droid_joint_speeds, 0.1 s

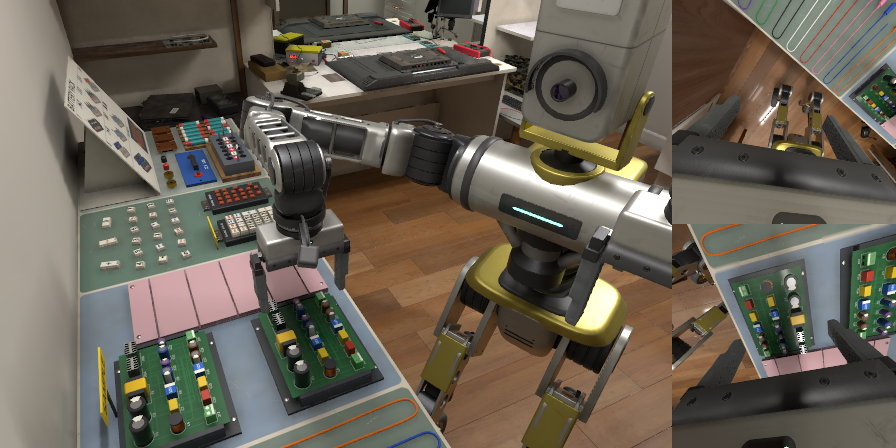R joints 106 57 -88 116 -75 101 -4, 377 -224 150, 0 -1 -100, 91 -42 0, 110. L joints 154 36 -121 95 139 -100 49, 361 180 326, 0 0 -100, 0 -100 0, 110. Torso joints 329. Base. Camera 742 162 639, -62 -54 -57, -66 75 0

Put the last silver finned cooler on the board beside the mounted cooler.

[0.06, -0.13, 0.05, -0.10, 0.08, 0.08, 0.06, 0.00, -0.01, 0.02, -0.01, 0.00, -0.01, 0.00, -0.02, 0.00, 0.000, 0.000, 0.000, 0.00]
